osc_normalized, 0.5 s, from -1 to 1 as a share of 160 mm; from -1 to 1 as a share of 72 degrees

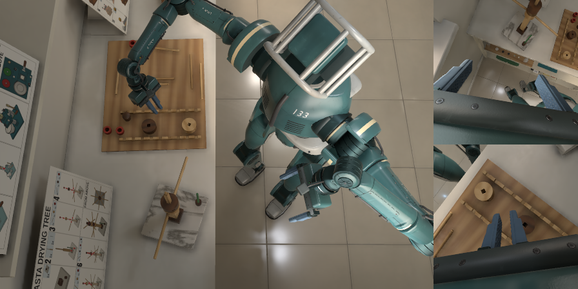R 365 -371 162, -9 46 -88, 98 21 1, 16. L 313 218 474, 46 -27 -85, -52 -85 -1, 110. Base. Camera 652 295 1614, -24 -26 -94, -76 65 1

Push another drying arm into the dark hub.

[-0.349, -0.775, -0.355, -0.128, -0.056, 0.334, 0.71, 0.000, 0.000, 0.000, 0.000, 0.000, 0.000, -1.00, 0.000, 0.000, 0.000]
